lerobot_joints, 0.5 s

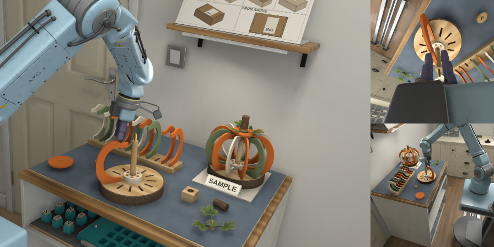R joints 42 39 45 103 -43 68 -148, 528 -76 197, -13 11 -98, 61 79 0, 16. Torso joints 591. Base. Camera -264 -664 610, 85 41 -34, 47 -87 12
{"j1.pos": 41.7, "j2.pos": 39.4, "j3.pos": 44.9, "j4.pos": 103.0, "j5.pos": -43.3, "j6.pos": 68.2, "j7.pos": -148.3, "grip.pos": 22, "t1.pos": 591.5, "forward.pos": 0.0, "left.pos": 0.0, "turn_left.pos": 0.0}

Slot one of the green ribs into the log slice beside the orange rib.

{"j1.pos": 31.1, "j2.pos": 42.4, "j3.pos": 34.0, "j4.pos": 90.1, "j5.pos": -32.4, "j6.pos": 64.4, "j7.pos": -106.4, "grip.pos": 22, "t1.pos": 591.5, "forward.pos": 0.0, "left.pos": 0.2, "turn_left.pos": 0.0}
